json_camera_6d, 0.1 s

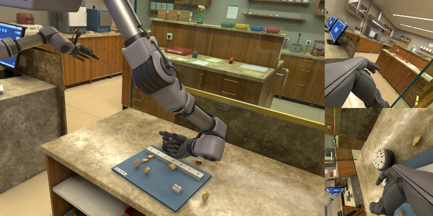R 5 114 933, -90 -31 31, 12 51 85, 29, tips 15 16 124, 23 76 125, 5 43 75, -11 40 66, -27 38 59. L -369 -283 1284, 70 31 64, 52 40 -76, 96, tips 15 12 123, 26 -105 124, 5 -106 125, -16 -106 122, -40 -102 103. Base. Camera 580, 9 -92 -39
{"right": {"position": [0.005, 0.114, 0.933], "rotation": [0.426, -0.802, 0.419, 0.122, 0.510, 0.852], "gripper": 0.029, "thumb": [0.015, 0.016, 0.124], "index": [0.023, 0.076, 0.125], "middle": [0.005, 0.043, 0.075], "ring": [-0.011, 0.040, 0.066], "little": [-0.027, 0.038, 0.059]}, "left": {"position": [-0.369, -0.283, 1.284], "rotation": [0.495, -0.861, -0.119, 0.518, 0.402, -0.755], "gripper": 0.096, "thumb": [0.015, 0.012, 0.123], "index": [0.026, -0.105, 0.124], "middle": [0.005, -0.106, 0.125], "ring": [-0.016, -0.106, 0.122], "little": [-0.040, -0.102, 0.103]}, "base": [0.000, 0.000, 0.000]}

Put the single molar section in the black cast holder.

{"right": {"position": [0.007, 0.116, 0.931], "rotation": [0.300, -0.881, 0.366, 0.159, 0.425, 0.891], "gripper": 0.029, "thumb": [0.015, 0.017, 0.124], "index": [0.023, 0.076, 0.125], "middle": [0.005, 0.044, 0.075], "ring": [-0.011, 0.040, 0.067], "little": [-0.027, 0.038, 0.059]}, "left": {"position": [-0.369, -0.283, 1.284], "rotation": [0.495, -0.861, -0.119, 0.518, 0.402, -0.755], "gripper": 0.096, "thumb": [0.015, 0.012, 0.123], "index": [0.026, -0.105, 0.124], "middle": [0.005, -0.106, 0.125], "ring": [-0.016, -0.106, 0.122], "little": [-0.040, -0.102, 0.103]}, "base": [0.000, 0.000, 0.000]}
